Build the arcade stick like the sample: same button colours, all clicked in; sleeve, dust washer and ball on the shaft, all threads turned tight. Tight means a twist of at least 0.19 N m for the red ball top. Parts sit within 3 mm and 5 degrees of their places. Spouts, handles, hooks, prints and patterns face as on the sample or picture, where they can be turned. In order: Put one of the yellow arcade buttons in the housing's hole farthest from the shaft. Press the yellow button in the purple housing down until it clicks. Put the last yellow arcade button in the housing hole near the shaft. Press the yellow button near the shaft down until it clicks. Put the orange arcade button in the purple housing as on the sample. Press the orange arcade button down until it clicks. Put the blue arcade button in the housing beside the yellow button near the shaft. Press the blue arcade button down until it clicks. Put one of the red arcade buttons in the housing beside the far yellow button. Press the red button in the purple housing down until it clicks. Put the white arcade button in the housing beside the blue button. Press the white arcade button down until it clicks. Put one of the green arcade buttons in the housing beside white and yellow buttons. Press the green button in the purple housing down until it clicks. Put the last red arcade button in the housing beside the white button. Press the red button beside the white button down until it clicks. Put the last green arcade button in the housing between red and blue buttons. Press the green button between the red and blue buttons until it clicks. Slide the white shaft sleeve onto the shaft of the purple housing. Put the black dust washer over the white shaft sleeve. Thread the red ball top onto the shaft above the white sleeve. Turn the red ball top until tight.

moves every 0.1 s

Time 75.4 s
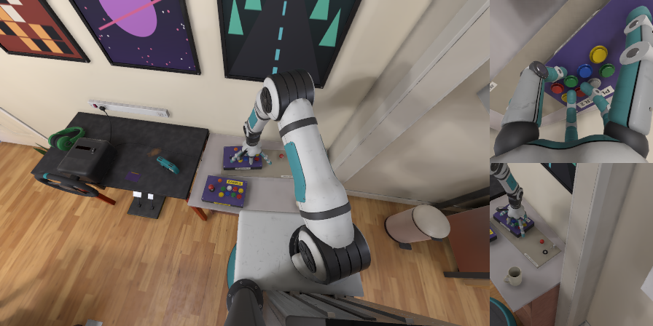C561 R510729385500600500505500600034t500475646i605466636m515520646r486520646l395466635e527578336

Ri509497493l491497493
Rr499501500
Ri503499497m501501501
Rt500501500m500500501r500499500l499500499
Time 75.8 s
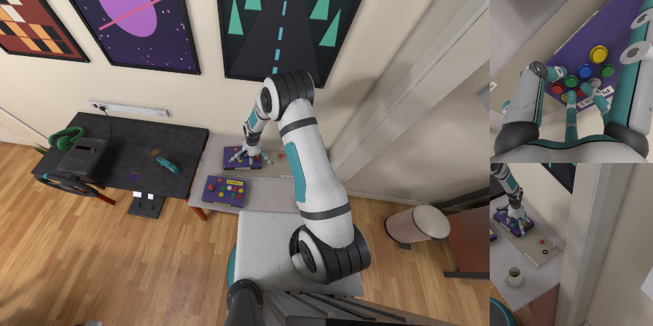C561 R510729385500600500505500600035t500474646i612464630m515520646r485521646l388464630e527578336

R501496500t500505500m498497500r503496500
R501494500t500508500m496494500r505493500
R501493499t500510500m494492500r507491500
R502494499t500510500m494491500r507491500
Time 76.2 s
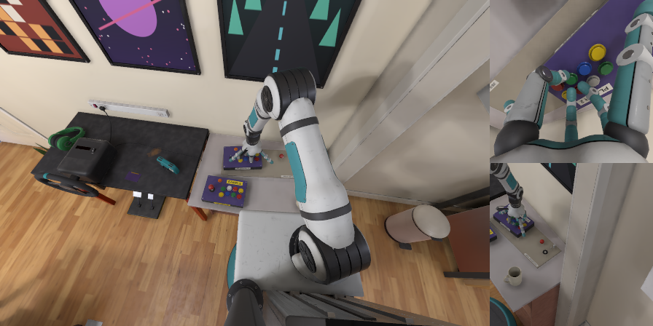C561 R510727385500600500505500600018t500483646i609465633m510514647r490514647l389464631e527577335

R502496499t500504498i503499497m498497498r502497498l499499499
R501498499t500500501i504499496m499499500r500499500l498499498
Rt500502500m499498500r501498500
R501501499t500502499i503499497m499498499r501498499l499500499
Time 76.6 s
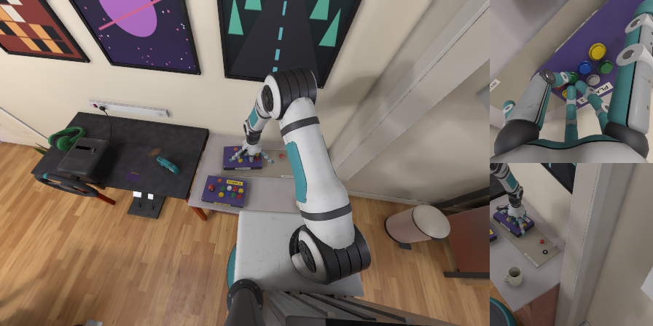C561 R511727385500600500505500600013t500486647i609465633m509512646r491512646l388464630e527576335

R501506499t500509495i501499499m495493496r505493496l502501502
R501510499t500501500i504498496m499499500r501499500l499500499
R500512499t500501500i503499497m499499500r501499500l499500499
R501517499t500506497i500500499m496496497r504496497l501500501
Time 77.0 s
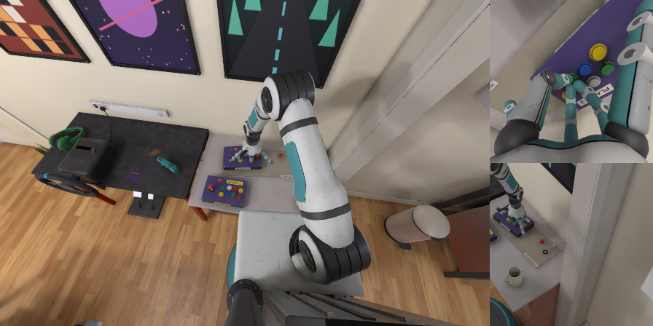C560 R510729386500600500505500600005t500490645i610464632m507508645r493508645l389464631e526578337

R501518499t500512493i496501503m493492494r507492494l505501504
Ri495502504l507502506
Ri496502503l507502506
Ri498501502l506502505
